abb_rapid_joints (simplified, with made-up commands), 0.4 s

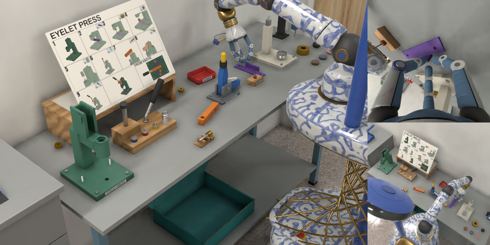R joints -3 65 -24 56 15 91 43, 544 -86 36, -50 1 -87, 43 -87 -26, 15, tips 0 -15 147, 14 8 146, -13 8 147. Torso joints 502. Base. Camera -583 1507 1033, 57 -60 -56, -74 -67 -2
MoveAbsJ [-2.6,65.2,-23.7,56.4,15.0,91.4,42.8], v10, fine, tool0;
g_MoveTo 14.9;
Set_thumb [0.0,-14.6,146.8];
Set_index [14.0,8.3,146.4];
Set_middle [-13.4,7.5,146.9];
Set_torso [501.8];
Set_base [0.0,0.0,0.0];

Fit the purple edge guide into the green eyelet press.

MoveAbsJ [-3.0,64.8,-23.6,60.0,15.0,88.2,42.4], v40, fine, tool0;
g_MoveTo 4.3;
Set_thumb [0.0,-12.1,146.9];
Set_index [7.6,4.1,146.5];
Set_middle [-10.0,5.7,146.2];
Set_base [0.0,-0.1,0.0];
